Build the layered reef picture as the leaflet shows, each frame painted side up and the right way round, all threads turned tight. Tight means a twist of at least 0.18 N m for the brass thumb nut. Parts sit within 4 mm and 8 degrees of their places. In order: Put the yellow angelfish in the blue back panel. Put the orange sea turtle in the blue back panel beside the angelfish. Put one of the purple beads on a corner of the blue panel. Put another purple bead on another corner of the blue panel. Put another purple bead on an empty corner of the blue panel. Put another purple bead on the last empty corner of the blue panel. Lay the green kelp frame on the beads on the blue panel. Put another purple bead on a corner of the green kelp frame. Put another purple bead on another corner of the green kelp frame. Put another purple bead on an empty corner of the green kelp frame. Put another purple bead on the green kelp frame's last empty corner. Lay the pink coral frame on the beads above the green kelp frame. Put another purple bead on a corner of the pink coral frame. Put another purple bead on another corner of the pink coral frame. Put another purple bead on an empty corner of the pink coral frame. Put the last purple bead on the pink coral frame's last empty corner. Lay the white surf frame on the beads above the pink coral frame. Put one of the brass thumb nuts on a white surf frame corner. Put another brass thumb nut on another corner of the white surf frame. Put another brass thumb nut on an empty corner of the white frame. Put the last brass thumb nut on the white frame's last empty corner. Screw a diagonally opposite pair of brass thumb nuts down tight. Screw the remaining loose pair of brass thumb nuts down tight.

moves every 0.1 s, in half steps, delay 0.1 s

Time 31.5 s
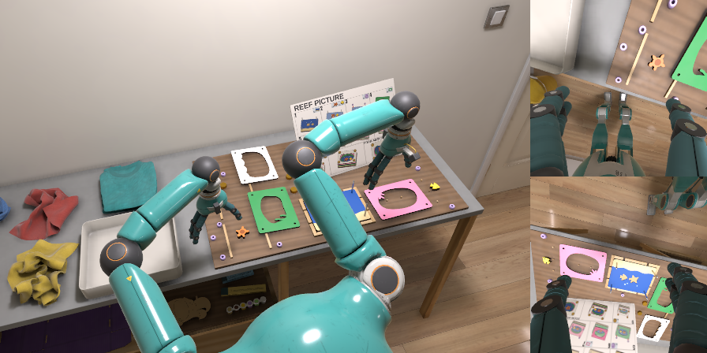C544 R577719472500600499414499449126t500425646i512574647m488574647e511673439 L449750453500600500586500552126t500575645i512426647m488426647e406703394

hold
R500492500e500504506 L500492500
R501476498502500501500e499504513 L500474500502500501500e505484496
R503460497e504494514 L502454499e509468493
R503448497e507486511 L501442498e514456490
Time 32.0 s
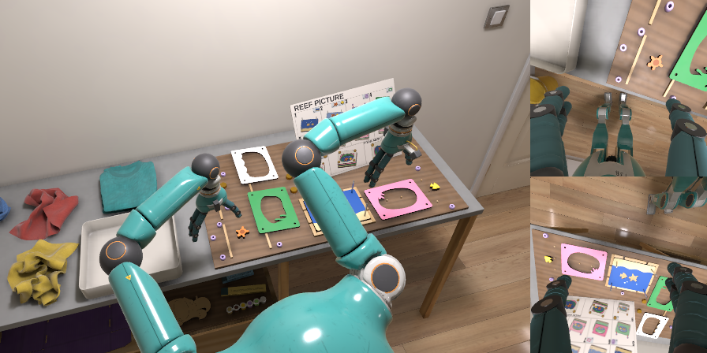C544 R578714472499600500414499450126t500425646i512574647m488574647e511672441 L449745453499600501586500552126t500575645i512426647m488426647e407699393

R501444496501500502500e509478504 L501442498501500502500e517450487
R499452498e510476497 L502450499e519450486
R500462500e507480496 L500462500500500500500e519458486
R499468502e509486493 L498470501e521462484
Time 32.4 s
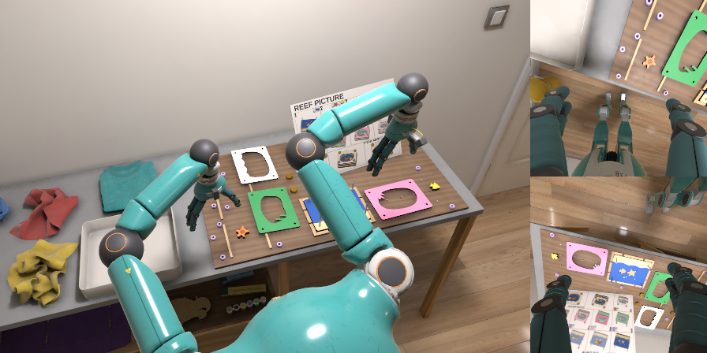C544 R578703471498600501414499450126t500425646i512574647m488574647e513668441 L449733452498600501586501552126t500575645i512426647m488426647e411688390

R497478505498498499500e508492490 L499482502499500498500e526466482
R495498505e503508497 L501502502497500497500e522484490
R495510505498500499500e499518504 L499516502
hold
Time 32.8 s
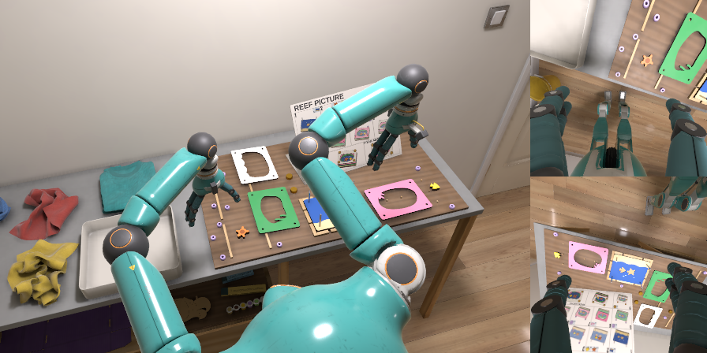C544 R577702472500600499414499449126t500425646i512574647m488574647e514669440 L449733453500600499586500552126t500575645i512426647m488426647e415685388

hold
hold
hold
B504497492
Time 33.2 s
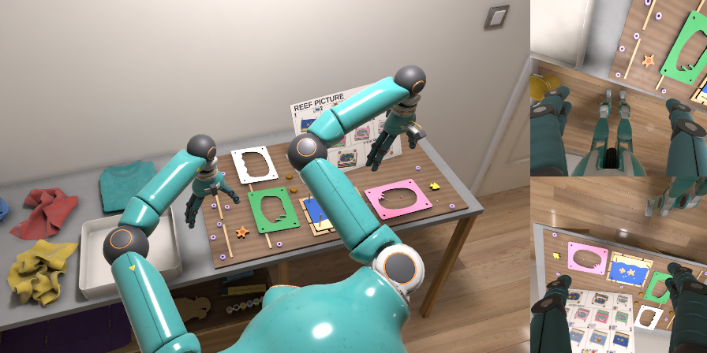C544 R577701472500600499414499449126t500425646i512574647m488574647e514669441 L449732453500600500586500552126t500575645i512426647m488426647e415685388

B513490477
B524482459
L505502509 B531476446
B535473438
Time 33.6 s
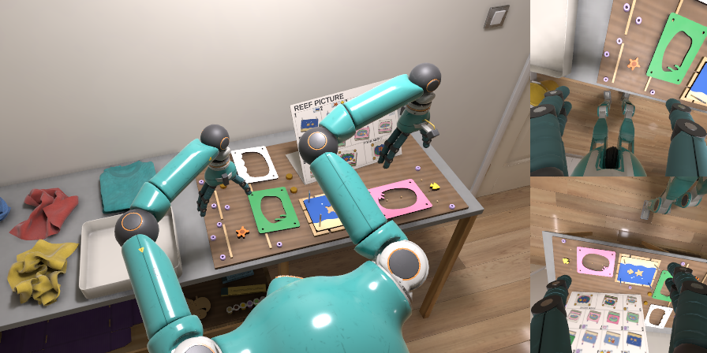C544 R592701475500600500409500459126t500425646i512574647m488574647e526669451 L463732470500600500591500542126t500575645i512426647m488426647e422685409

B534473439
B530477447
B521484462
L498498494500500500500 B511491479
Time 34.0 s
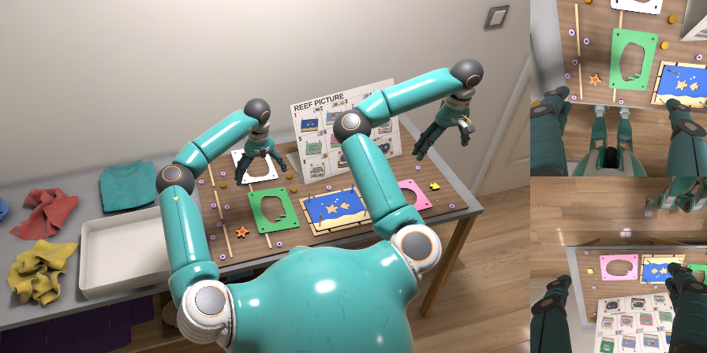C544 R616701477499600499403499474126t500425646i512574647m488574647e546668463 L487732493500600500596500527126t500575645i512426647m488426647e436685439

hold
L496496493
hold
hold
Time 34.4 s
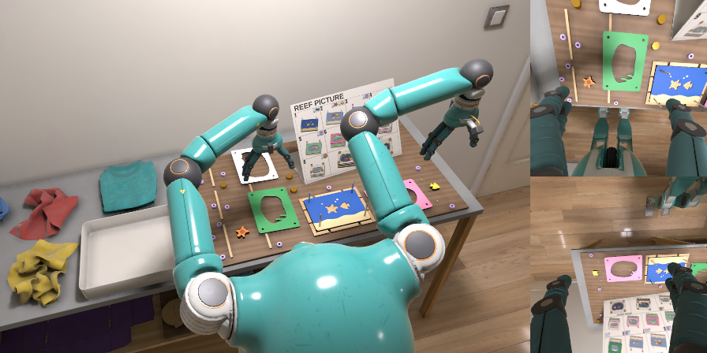C544 R617701476499600500403499475126t500425646i512574647m488574647e547668463 L488732493500600500597500526126t500575645i512426647m488426647e438685440

hold
hold
hold
hold
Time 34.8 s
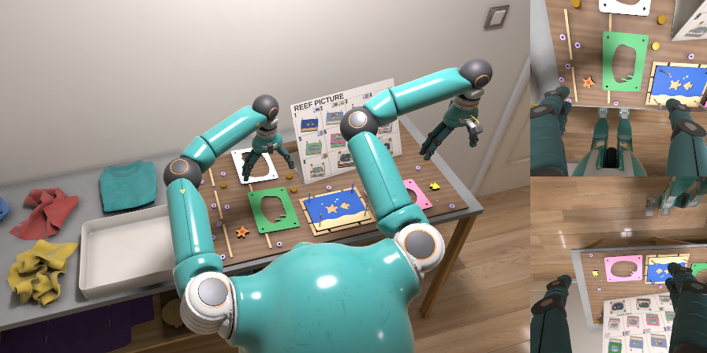C544 R617701476499600499403499475126t500425646i512574647m488574647e547669463 L488732493500600500597500526126t500575645i512426647m488426647e438685440

hold
R501502502500498500500t500501500i500499500m500499500 L498500499t500499500i500501500m500501500
R505514509500490500500t500509500i500491500m500491500e499494498 L488502487t500491500i500509500m500509500
R510530520500480500500t500512500i500488500m500488500e502498499 L476506473t500488500i500512500m500512500
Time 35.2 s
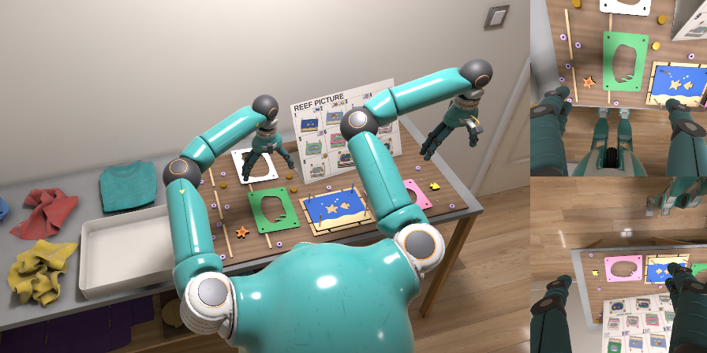C544 R617702477499600499404499472126t500428646i512571647m488571647e547668463 L488732492500600500597500526126t500572646i512429647m488429647e436685440

R513552534500464500500t500511500i500489500m500489500 L457510456t500489500i500511500m500511500
R518570545500446500500t500508499i500490499m500490499 L445508443t500492500i500511500m500511500
R523580552499432498500t500506500i500489500m500489500 L436516433t500493500i500511500m500511500
R526582555499422498500t500506500i500489500m500489500 L432514427t500494500i500511500m500511500
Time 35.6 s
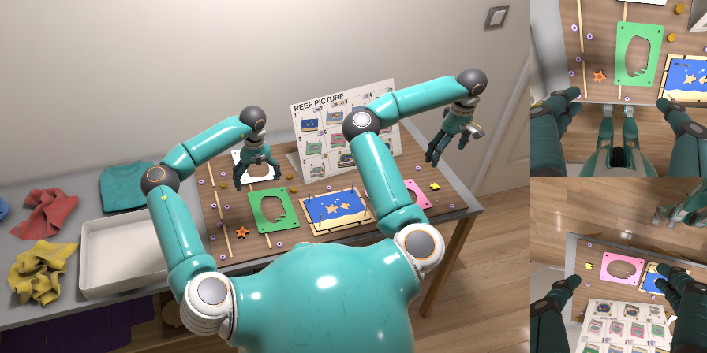C544 R621716486500600499421499438098t500441646i512556647m488556647e550673466 L476735480500600500597500526098t500559646i512444647m488444647e420686433

R524584556500414500500t500506500i500488500m500488500 L430514426t500494500i500511500m500511500
R524586556500408500500t500507500i500489500m500489500 L430514426t500494500i500511500m500511500
R524586556501404498500t500508500i500489500m500489500 L430514426t500493500i500511500m500511500
R524586556501404498500t500509500i500489500m500489500 L430514428t500492500i500511500m500511500
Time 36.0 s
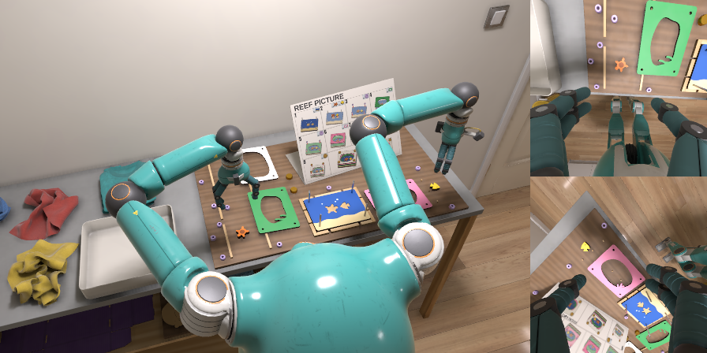C544 R627735499501600498478499402077t500449646i512542647m488542647e557680470 L461738464500600501597500526077t500552646i512457647m488457647e402688420

R524584556500404500500t500509500i500495500m500495500 L430516428t500491500i500512500m500512500
R524584556500406500500t500509500i500495500m500495500 L432516427t500491500i500512500m500512500
R526588555500408500500t500508500 L432516425t500491500i500505500m500505500
R523588554500412500500t500500499i500499500m500499500 L430514426t500490500i500505500m500505500e450488402
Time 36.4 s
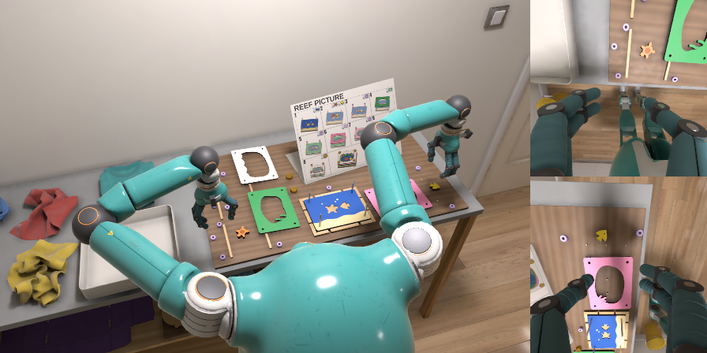C544 R632753511501600498547498412059t500459646i512535647m488535647e567690473 L446741448500600500597500526054t500541646i512470647m488470647e388688402

R523586552499418498500t500506499i500493499m500493499 L430514428t500488500
R522586550499426498500t500503500i500499500m500499500 L432514427t500497499i500505499m500505499
R516582537500442500500t500505500 L432516427t500490497i500510497m500510497
R511568524500460500500 L436514433500500500500t500497499i500502499m500502499
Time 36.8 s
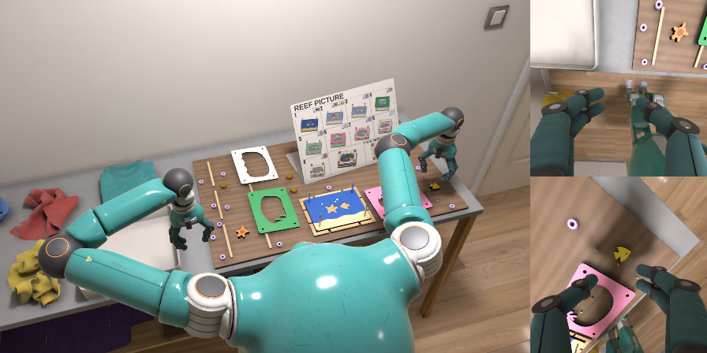C544 R636772521503600498586497449053t500463645i512533647m488533647e578702474 L431745432500600500597500526039t500532645i512475646m488475646e380685378

R506538513500478500500 L448512446t500490498i500504499m500504499
L464508460t500500501i500495501m500495501
L482504480
R500500500 L494502493
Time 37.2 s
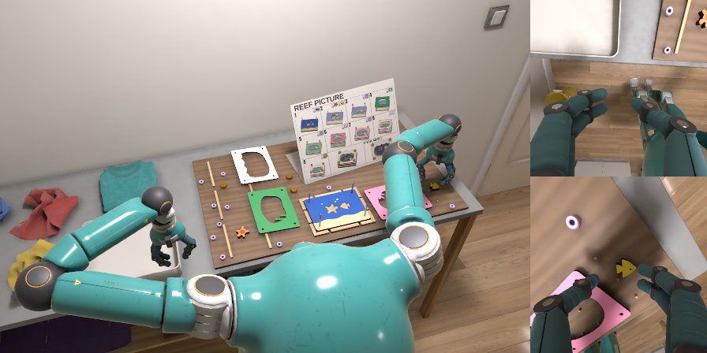C544 R637776523503600498590497457052t500465645i512534647m488534647e581705473 L423746423500600500597500526035t500527645i512475646m488475646e379681363

R500502500 L498500501i500498501m500498501
hold
R500502500t500504500i500495500m500495500
R506514498t500505500
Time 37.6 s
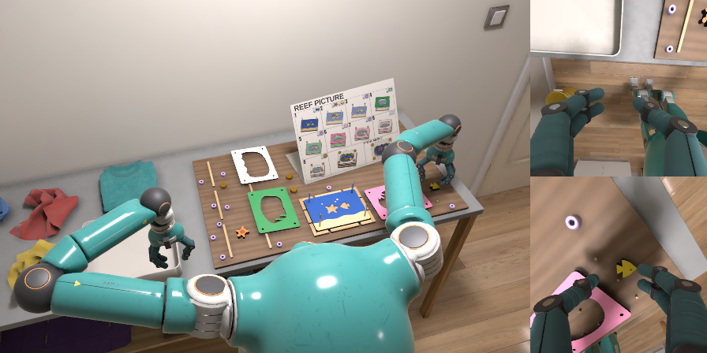C544 R637777523503600498590497457051t500465645i512533647m488533647e581706473 L423746422500600500597500526039t500528645i512472647m488472647e379681363

R512528497i500495500m500495500
R514534496t500505500i500494500m500494500
R512532499502498499500t500505500i500494500m500494500
R506522500t500505500i500494500m500494500
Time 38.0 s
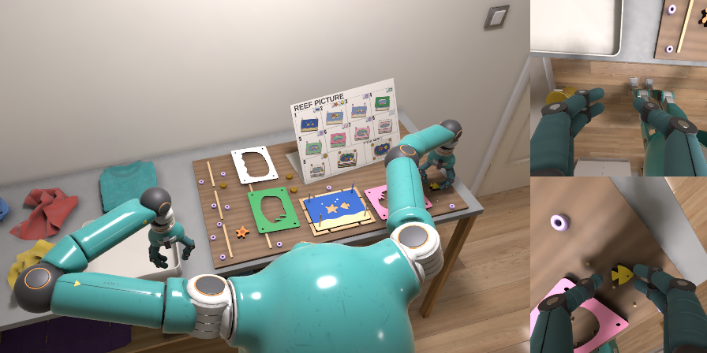C544 R640783522503600499591497458037t500472645i512526647m488526647e584710473 L423746423500600500597500526039t500528645i512473647m488473647e379681363

R502512499t500505500i500494500m500494500 L500500500
Rt500505500i500494500m500494500
R500502500t500505500i500494500m500494500
Rt500505500i500494500m500494500
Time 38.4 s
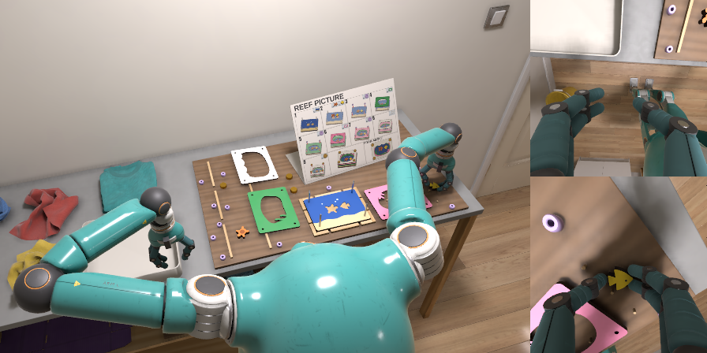C544 R640785522503600499591497458026t500476645i512519647m488519647e584711473 L423746423500600500597500526039t500528645i512473647m488473647e379681363

Rt500505500i500494500m500494500
Rt500501500i500494500m500499500
Rt500504498i500497498m500497498
Rt500509497i500495497m500494497
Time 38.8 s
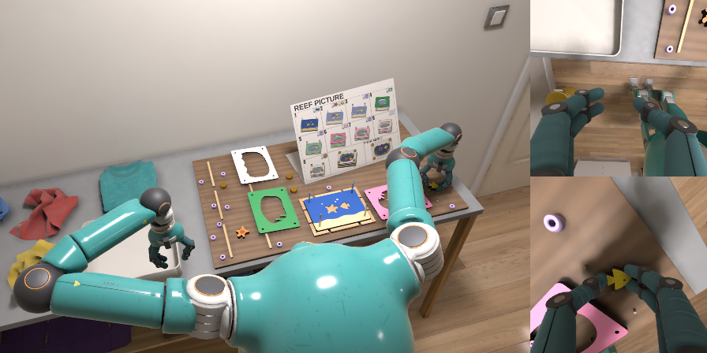C544 R640784522503600499591497458023t500476646i512515647m488516647e584710473 L423747423500600500597500526039t500528645i512473647m488473647e379681363

Rt500513496i500493497m500492497
R501500498t500511497i500495498m500494498
R499482498498504501500t500508498i500497499m500495499
R493464498500510500500t500506498m500496499
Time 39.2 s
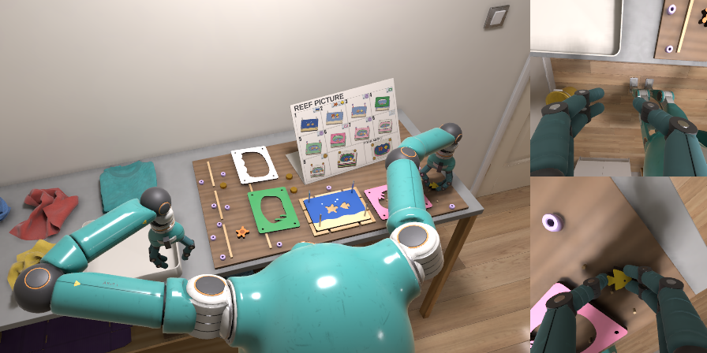C544 R640783522503600499590497457020t500478645i512515646m488516647e584710473 L423747423500600500597500526039t500528645i512473647m488473647e379681363

R465452493502528499500t500505499i500498500
R431456484500550500500t500504499m500496499e413454509
R407468478500568500500
R398484474500578500500t500503499i500499499m500497499
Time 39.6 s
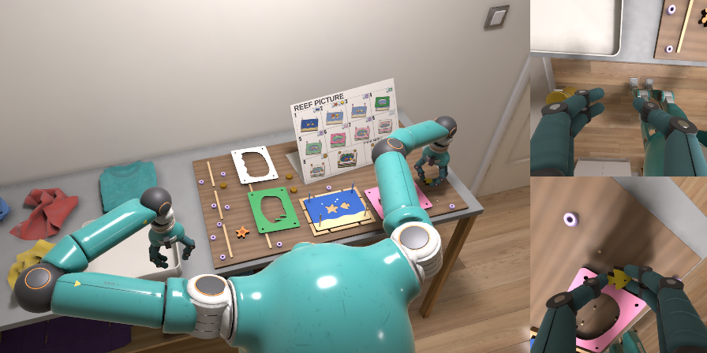C544 R627775519502600499571498429021t500478646i512515647m488517647e568701474 L423747423500600500597500526039t500528645i512473647m488473647e379682363

R394488475500588500500
R396494475501594502500
R393494473501598502500
R393494473499600502500
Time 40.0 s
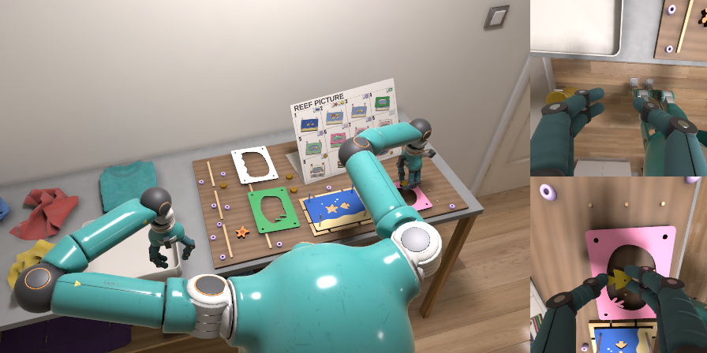C544 R604773513501600500510500400022t500478646i512516646m488517647e545698469 L423746423500600500597500526039t500528645i512473647m488473647e379681363

R393494473499600502500t500503499
R395496473498600501500
R395496473498596501500
R393494473499592502500e427490447
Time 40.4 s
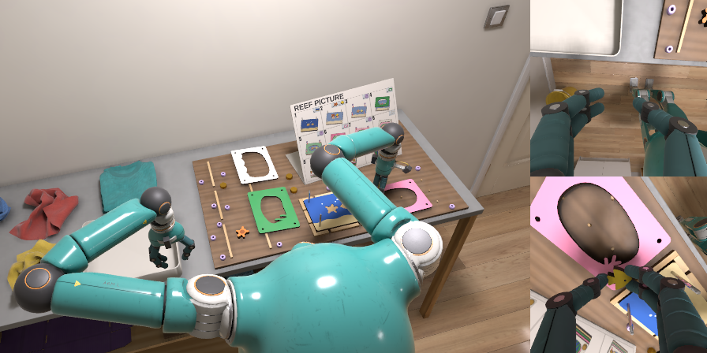C544 R581772508500600499440499420022t500478646i512516646m488517647e525697459 L423746423500600500597500526039t500528645i512473647m488473647e379682363

R393496473497586503500i500499500
R399502474497578503500
R417518477496562501500
R438528484498544501500
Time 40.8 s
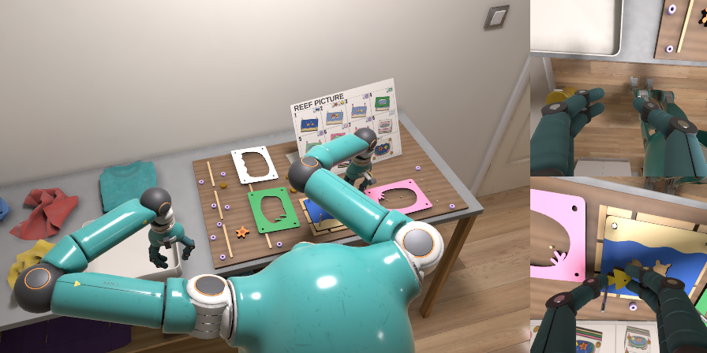C544 R559773502498600499406498465022t500478645i512516647m488517647e512697448 L423746423500600500597500526039t500528645i512473647m488473647e379681363

R469522492499524502500
R491508498
R500500500
hold
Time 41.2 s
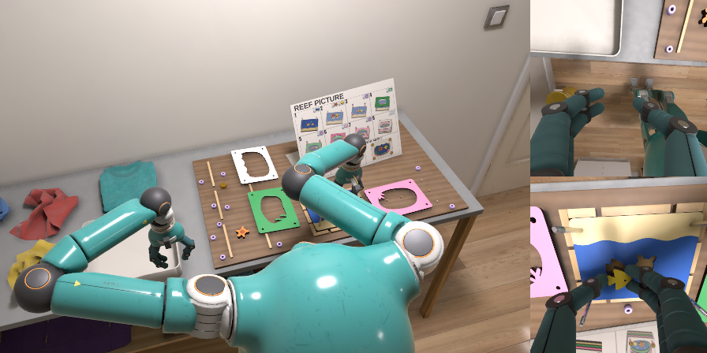C544 R555776501497600498403497475022t500478645i512516647m488517647e510699446 L423746423500600500597500526039t500528645i512473647m488473647e379681363

R500502500500500500500
R504508499502502499500
R508516498502504501500
R508520498502504501500
R506518500502504501500
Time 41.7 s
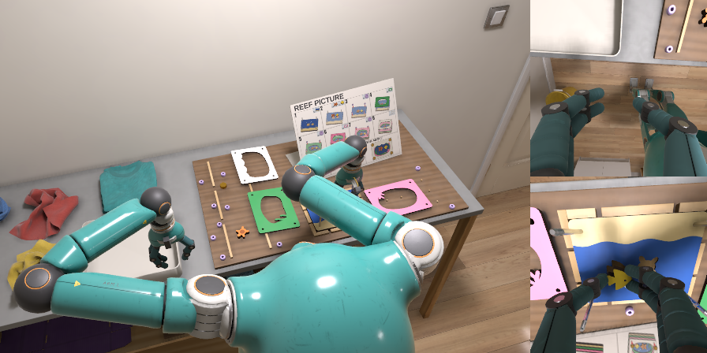C544 R556778501497600500403497477022t500478645i512516647m488517647e511700446 L423746423500600500597500526039t500528645i512473647m488473647e379681363

R502516499
R500512500
R500508500
hold
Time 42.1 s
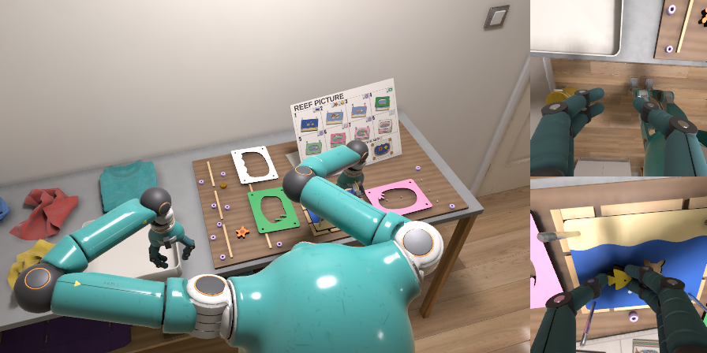C544 R556781501496600500402496478022t500478645i512516647m488517647e511701446 L423746423500600500597500526039t500528645i512473647m488473647e379681363

hold
R499502498499500498500
hold
hold
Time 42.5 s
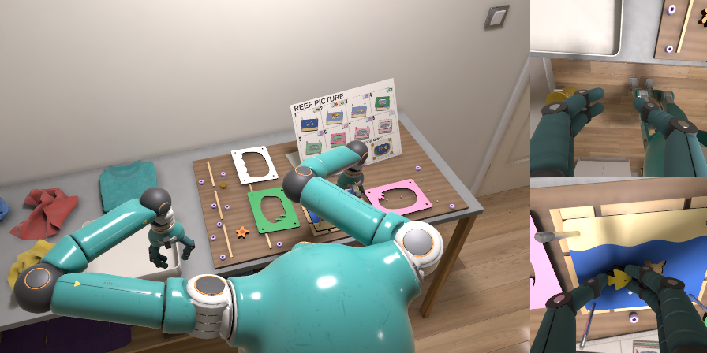C544 R556781501497600500402497478022t500478645i512516647m488517647e510702446 L423746423500600500597500526039t500528645i512473647m488473647e379681363

R500502500
hold
hold
R500502500498502501500
hold
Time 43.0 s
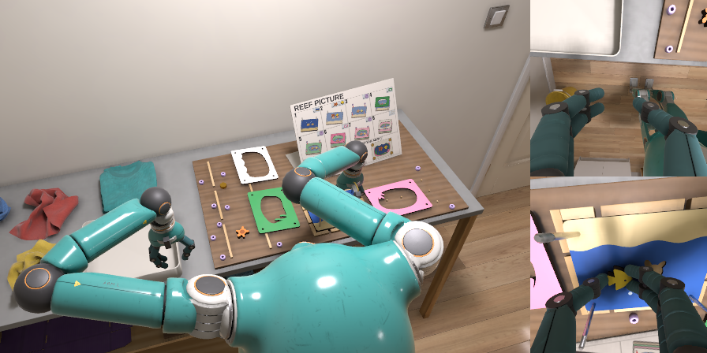C544 R556781501497600500402497479022t500478645i512516647m488517647e511702446 L423746423500600500597500526039t500528645i512473647m488473647e379681363

hold
Rt500502500m500498499
Rt500501500i500499500m500499500
Rt500499500i500501500m500501500
Rt500498500i500502500m500502500
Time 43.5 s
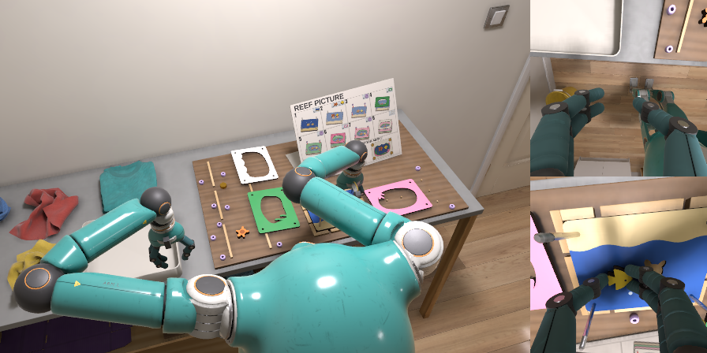C544 R556781501497600500402497479023t500478645i512517647m488518647e511702446 L423746423500600500597500526039t500528645i512473647m488473647e379681363

Rt500496500i500504500m500503500
Rt500494500i500505500m500504500
R500502500t500493501i500507500m500507500
R500502500501500502500t500493501m500505500
